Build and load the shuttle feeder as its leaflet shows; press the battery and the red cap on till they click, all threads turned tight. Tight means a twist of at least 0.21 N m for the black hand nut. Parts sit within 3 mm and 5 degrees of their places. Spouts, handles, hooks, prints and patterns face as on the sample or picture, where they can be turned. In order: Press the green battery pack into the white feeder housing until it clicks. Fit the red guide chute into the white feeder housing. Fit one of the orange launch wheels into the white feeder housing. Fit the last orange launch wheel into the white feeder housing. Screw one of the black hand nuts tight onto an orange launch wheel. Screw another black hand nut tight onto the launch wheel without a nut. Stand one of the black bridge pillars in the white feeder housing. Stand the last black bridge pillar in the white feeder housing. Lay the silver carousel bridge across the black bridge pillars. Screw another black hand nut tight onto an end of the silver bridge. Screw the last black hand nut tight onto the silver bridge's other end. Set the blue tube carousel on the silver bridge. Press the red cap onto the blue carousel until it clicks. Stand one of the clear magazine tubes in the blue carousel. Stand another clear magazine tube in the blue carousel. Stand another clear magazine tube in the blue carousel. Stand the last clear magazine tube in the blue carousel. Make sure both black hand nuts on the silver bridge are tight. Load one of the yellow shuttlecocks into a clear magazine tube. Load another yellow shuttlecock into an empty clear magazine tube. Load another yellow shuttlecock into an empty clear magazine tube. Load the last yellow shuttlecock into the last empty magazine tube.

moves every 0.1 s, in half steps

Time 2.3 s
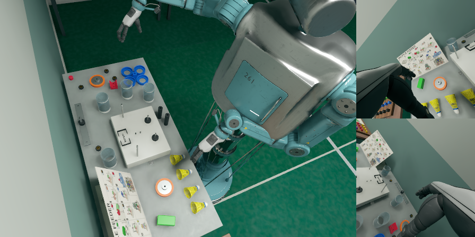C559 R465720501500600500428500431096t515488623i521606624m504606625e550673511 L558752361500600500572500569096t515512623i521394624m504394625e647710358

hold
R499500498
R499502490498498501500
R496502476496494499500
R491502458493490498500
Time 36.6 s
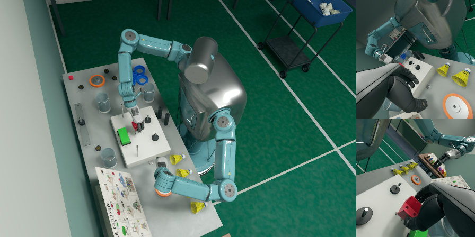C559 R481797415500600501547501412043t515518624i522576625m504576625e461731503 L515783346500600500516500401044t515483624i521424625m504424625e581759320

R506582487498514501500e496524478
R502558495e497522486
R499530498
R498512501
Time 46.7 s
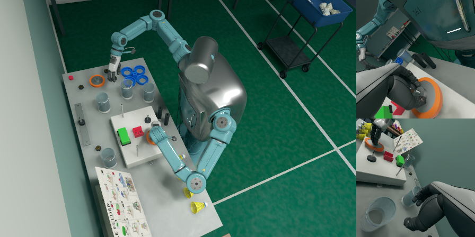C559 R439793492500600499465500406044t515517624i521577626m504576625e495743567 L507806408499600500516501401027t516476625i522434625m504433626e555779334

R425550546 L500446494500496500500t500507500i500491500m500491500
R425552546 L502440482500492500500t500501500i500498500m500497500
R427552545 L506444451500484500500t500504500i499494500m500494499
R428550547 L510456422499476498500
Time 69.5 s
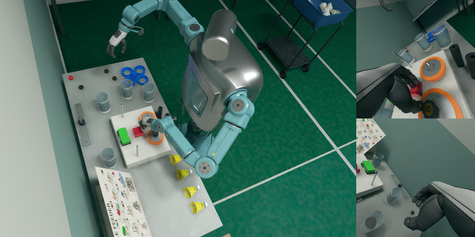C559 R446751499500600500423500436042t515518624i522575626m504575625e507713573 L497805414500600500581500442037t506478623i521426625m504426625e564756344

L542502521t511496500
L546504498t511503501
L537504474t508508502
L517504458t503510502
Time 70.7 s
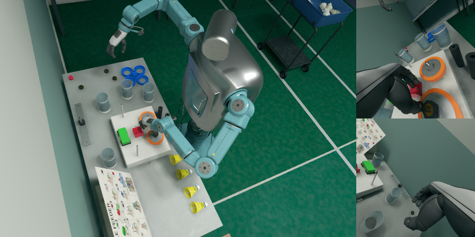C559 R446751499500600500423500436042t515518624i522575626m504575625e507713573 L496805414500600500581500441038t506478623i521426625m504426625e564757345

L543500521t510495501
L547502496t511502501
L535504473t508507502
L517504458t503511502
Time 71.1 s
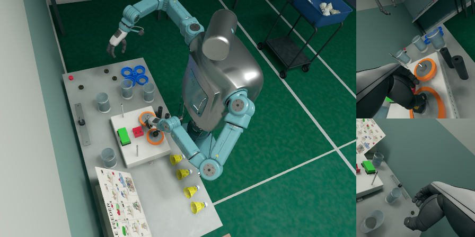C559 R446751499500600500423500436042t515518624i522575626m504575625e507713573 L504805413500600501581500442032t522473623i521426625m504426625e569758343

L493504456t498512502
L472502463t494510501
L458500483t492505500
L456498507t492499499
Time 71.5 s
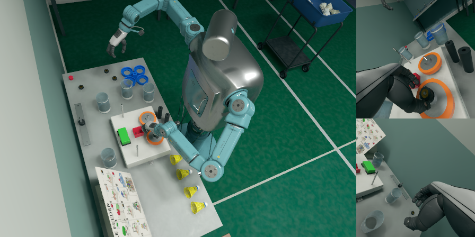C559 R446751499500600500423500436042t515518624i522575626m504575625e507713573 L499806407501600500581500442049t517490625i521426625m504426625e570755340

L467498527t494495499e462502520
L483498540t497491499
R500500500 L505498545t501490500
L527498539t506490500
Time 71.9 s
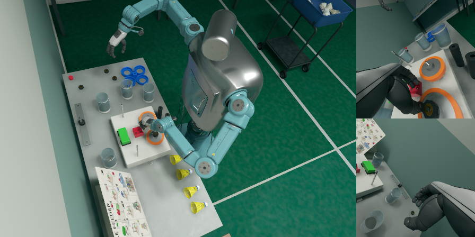C559 R446751499500600500423500436042t515518624i522575626m504575625e507713573 L497805414500600500581500442038t505479623i521426625m504426625e564756344

L543500521t510495501
L548502498t511502502
L535506475t508507502
L517504458t503511502
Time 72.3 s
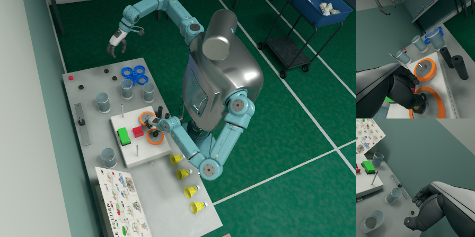C559 R446751499500600500423500436042t515518624i522575626m504575625e507713573 L504805413500600501581500442032t521472624i521426625m504426625e569757342

L493502456t499512502
L472502463t495510501
L458500483t492505500
L456498501t491499499
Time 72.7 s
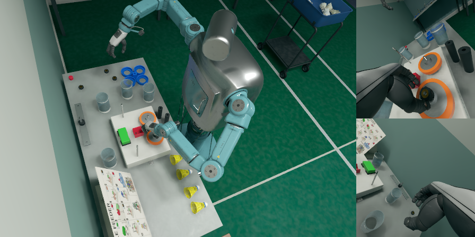C559 R446751499500600500423500436042t515518624i522575626m504575625e507713573 L499806407501600500581500442050t517491625i521426625m504426625e569755340

L472498510t494495499
Lt497492499
L499498503t500492500
Lt502493500
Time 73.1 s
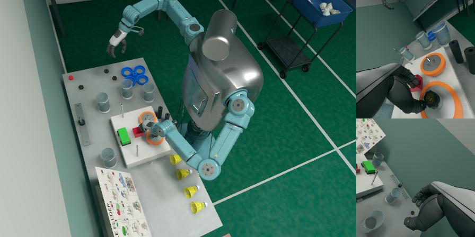C559 R446751499500600500423500436042t515518624i522575626m504575625e507713573 L497806408500600500581500442043t512483624i521426625m504426625e566755342

hold
L501500504t503497500
L503500509
L504500511t503499500
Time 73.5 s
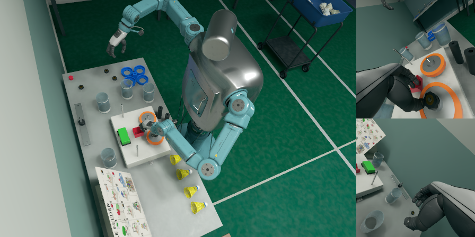C559 R446751499500600500423500436042t515518624i522575626m504575625e507713573 L497805409500600500581500442039t512479624i521426625m504426625e566755342

L503502514t504499500
L504502516t506500500
L504500518t508499500
L504500518t510499501
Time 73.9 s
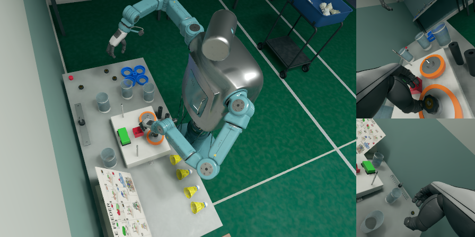C559 R446751499500600500423500436042t515518624i522575626m504575625e507713573 L497805411500600500581500442041t508481624i521426625m504426625e565756343

L507500519t512498501
L511502519t514497501
L514502521t516496500
L501500502500500500500t518496500
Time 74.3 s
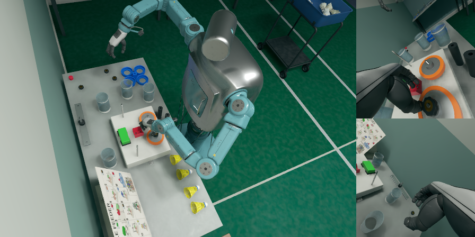C559 R446751499500600500423500436042t515518624i522575626m504575625e507713573 L497805411499600499581500441041t506481624i521426625m504426625e565756344

L498500501t520496500
Lt519496500
Lt516497500
Lt516497500
Lt516498500
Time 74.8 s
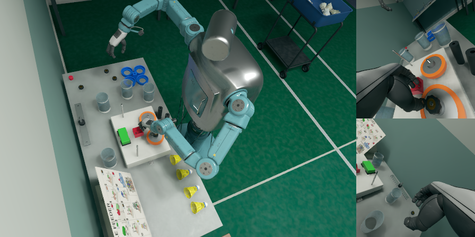C559 R446751499500600500423500436042t515518624i522575626m504575625e507713573 L496805410499600499581500441039t514480624i521426625m504426625e565756343

L506502511503496497500
L493504505
L481504500
L486504515t512500499
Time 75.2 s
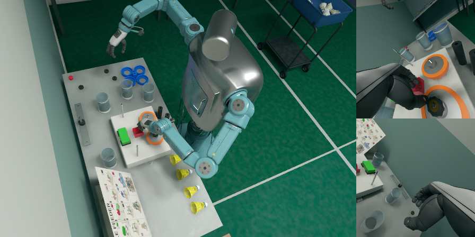C559 R446751499500600500423500436042t515518624i522575626m504575625e507713573 L493806410500600500581500441037t526478624i521426625m504426625e563756344

L497500533t500502500
L515500541t489503500
L527500539t487502500
L539500526
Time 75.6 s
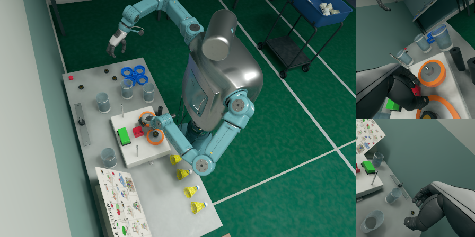C559 R446751499500600500423500436042t515518624i522575626m504575625e507713573 L496806418500600500581500442039t520480624i521426625m504426625e561759348

L546500511
L547500494t498501500
L545500482
L533500469
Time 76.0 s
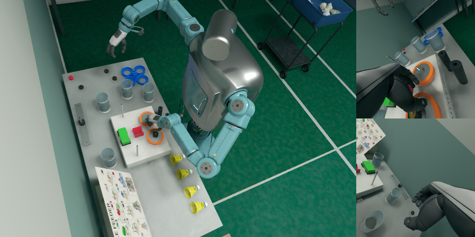C559 R446751499500600500423500436042t515518624i522575626m504575625e507713573 L506805418500600500582500442040t515481624i521426625m504426625e568760345

L521502458
L502502457
L486502460
L485502476
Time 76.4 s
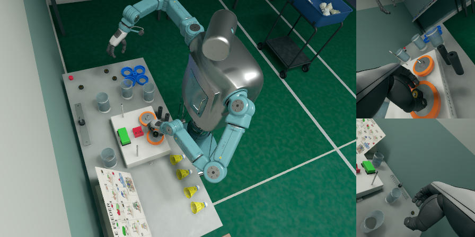C559 R446751499500600500423500436042t515518624i522575626m504575625e507713573 L507806409500600500582500442040t515481624i521426625m504426625e573756340

L495502491
hold
hold
Lt500498500i500502500m500502500
L499500498t500496500i500505500m500504500
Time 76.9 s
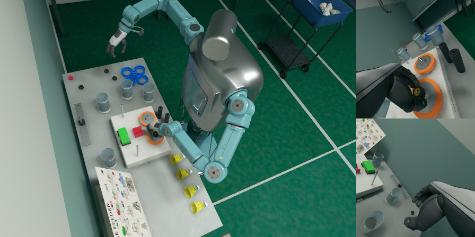C559 R446751499500600500423500436042t515518624i522575626m504575625e507713573 L506806408500600500582500442038t515480624i521427625m504427625e574756339

L497502499t500496500m500504500
Lt500496500i500505500m500504500
Lt500497500i500505500m500504500
L500500500t500501500i500505500m500504500
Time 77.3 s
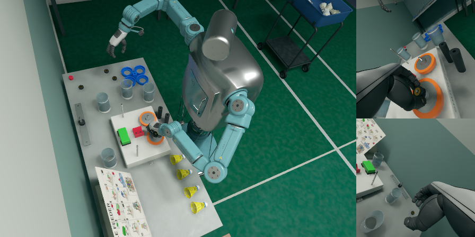C559 R446751499500600500423500436042t515518624i522575626m504575625e507713573 L506806408500600500582500442029t515477624i521433625m504432625e573756339

Li500505500m500504500
Li500505500m500504500
L500500500500502500500i500500499m500504500
L502500499500514500500i500499499m500504500
L502502499500528500500m500504500
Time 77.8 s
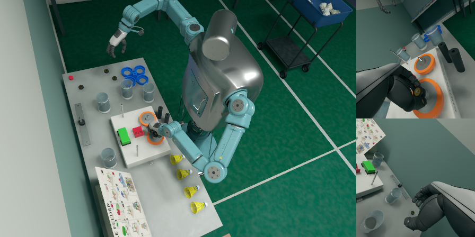C559 R446751499500600500423500436042t515518624i522575626m504575625e507713573 L506806408500600500579500439028t515478624i521435625m504436625e573755339

L502500499500536500500t500491499i500507499m500502499
L502500499500538500500t501482496i499513497m501505498e480472490
L502500499500538500500t502474492i499518494m501507496
L502500499500536500500t502474491i499519493m501508496
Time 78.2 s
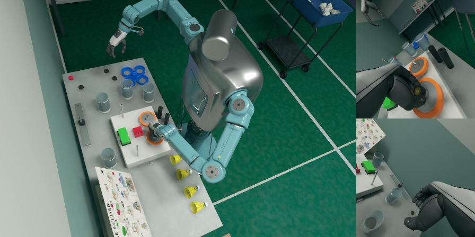C559 R446751499500600500423500436042t515518624i522575626m504575625e507713573 L506806408500600500559500420022t517474624i521435625m504438625e569750337

L503500501500536500500i499520493
L503500501499538498500t499476492
L503500501499540498500
L504500501500538500500
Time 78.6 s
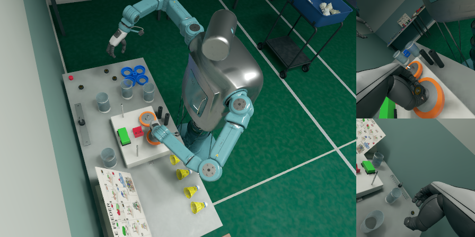C559 R446751499500600500423500436042t515518624i522575626m504575625e507713573 L506806408500600500536500407022t519473624i520435625m504439624e565747338

L505500502500530500500
L505500502499520498500
L505500502501516497500t495476492i500521492m500506498
L504500501500514500500
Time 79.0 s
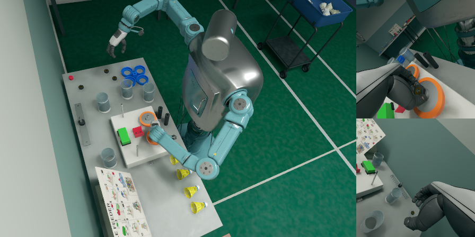C559 R446751499500600500423500436042t515518624i522575626m504575625e507713573 L506806408500600500520500402021t520474624i520435625m504439624e562747339

L504500501500514500500
L504500501499514498500t494476492
L504500501499514498500
L504500501500514500500t493476492
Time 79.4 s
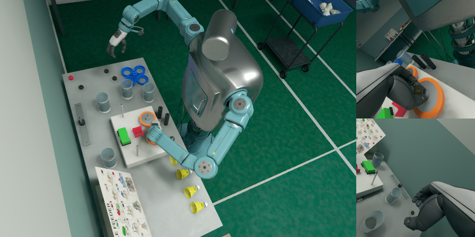C559 R446751499500600500423500436042t515518624i522575626m504575625e507713573 L506806408500600501511501401021t520474624i520435625m503440624e561747340

L504500501500514500500
L506500500499512498500
L506500500497512499500t491476492m501504498
L500500500500496500500
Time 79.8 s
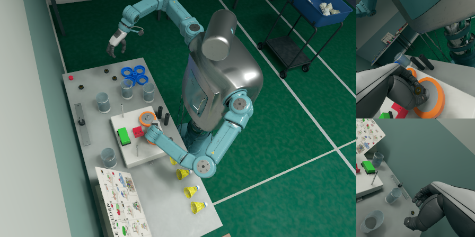C559 R446751499500600500423500436042t515518624i522575626m504575625e507713573 L505806408500600500504500400021t520474624i520435625m503440624e559747341

hold
hold
hold
hold
R494516508500502500500 L502498499t496488497i500511497m500502499
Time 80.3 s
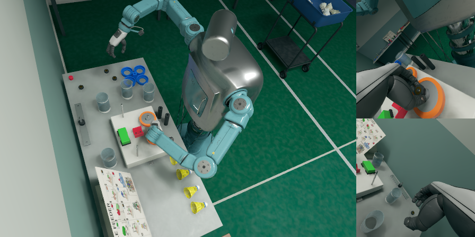C559 R446751499500600500423500436042t515518624i522575626m504575625e507713573 L505806408500600501508501400022t517474624i520435625m504440624e560748340

R485534518500504500500 L502496499t501500500i500501500m499500500
R475556530500506500500 L502494499t500501500i500499500m500499500
R467574539500506500500 L502490499t500501500i500499500m500498500
R464584547500508500500 L500478500500502500500t500502500i500499500m501498500
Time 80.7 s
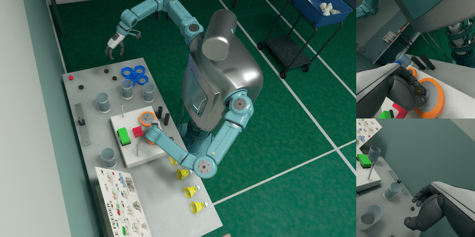C559 R441763505501600500420500439042t515518624i522575626m504575625e508714574 L506805408500600501507501400026t518476624i520432626m503437625e560747340

R461586550501510502500 L501466497t500502500i500498500m500498500
R461588550501510502500 L506456487t499508500i500492499m501489500
R460588548500508500500 L515450471500498500500t498501500i501498499m500494500
R460586548500508500500 L528456447t498504500i501495500m500492500
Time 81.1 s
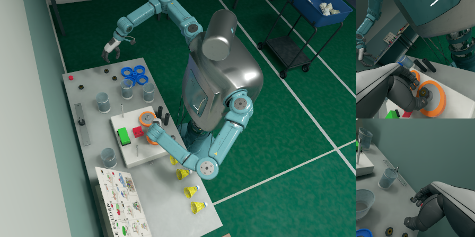C559 R434779514500600500417500444042t515518624i522575626m504575625e507716573 L507798406500600501507501400036t517480624i520428625m504431625e562743337

R460586548501510502500 L538464427500498500500t498501500m500496500
R462586548501510502500 L542472417500496500500t499501500e572466459
R462588548500510500500 L545478412e574464463
R460588548501508502500 L545482412499496498500
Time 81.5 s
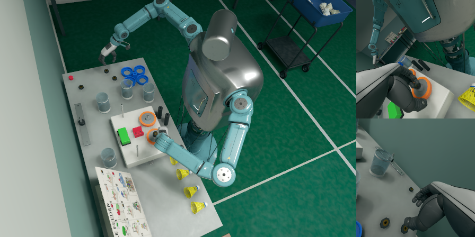C559 R425798525500600500413500450042t515518624i522575626m504575625e501721569 L515790390499600501510501400041t515481624i521425626m504426625e577736328

R461588546501508502500 L545484414499496498500
R465588544501510502500 L545482414
R469586539502510499500 L545482412500496500500
R478568527e478546463 L544484414
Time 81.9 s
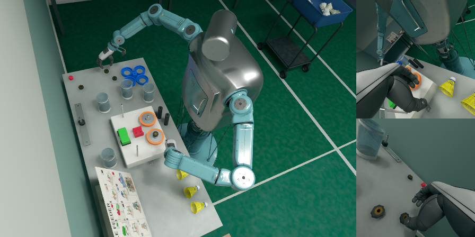C559 R416820535500600500410500457042t515518624i522575626m504575625e495732561 L526786368499600501513501401041t515481624i521425626m504426625e593730324

R486548515501504502500e486534473 L540484422499498498500
R494524506 L532486440499498498500
L521488458
R498500501 L510494480
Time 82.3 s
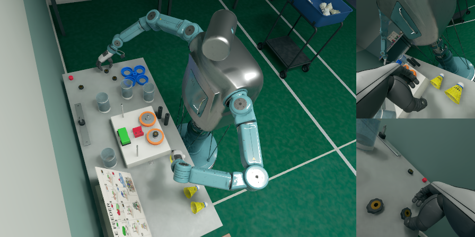C559 R415826537500600500409500458042t515518624i522575626m504575625e493736558 L533783355500600501514501401041t515481624i521425626m504426625e603725324

hold
hold
hold
R502516499
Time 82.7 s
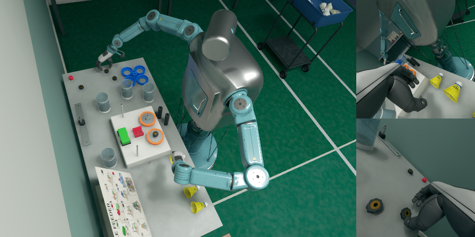C559 R414826537500600500409500458042t515518624i522575626m504575625e493737558 L533782354500600500514501401041t515481624i521425626m504426625e603725324

R502532499t500503500i500497500m500497500
R499536498t500505500i500494500m500495500
R499530498t500505500m500495500
R500518500t500504500i500494500m500495500
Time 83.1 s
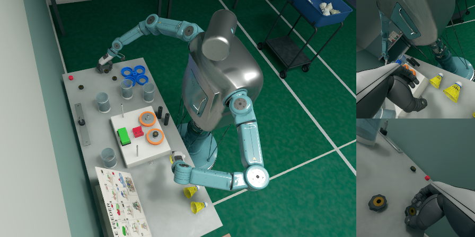C559 R415833537500600500409500458033t515522624i522570626m504571625e493742554 L533783354500600500514500401041t515481624i521425626m504426625e603725324

Rt500504500i500494500m500495500
Ri500494500m500495500
Rt500504500i500494500m500495500
Rt500499500i499499500m500495500
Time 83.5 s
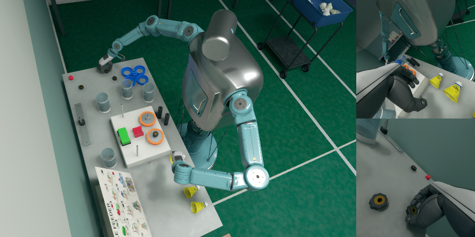C559 R415834537500600500409500458026t515524624i522565626m504566625e493743554 L533783354500600500514500401041t515481624i521425626m504426625e603725324

Rt500502500i499497499m500499500
R500498500t500508498i499494498m500499499
R500480500499498498500t501514497i500491498m500498499
R501458497500496500500i500492498m500498499
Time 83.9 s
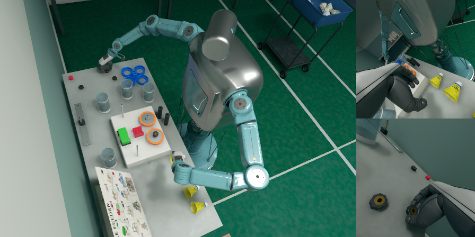C559 R415832537500600500409500458025t515525624i521564626m504565625e493742555 L533783354500600500514500401041t515481624i521425626m504426625e603725324

R510432486500490500500t501513497i500491497m500496498
R522416473500482500500i499490497
R535414456499478498500t501514497
R545422441499478498500i499490497
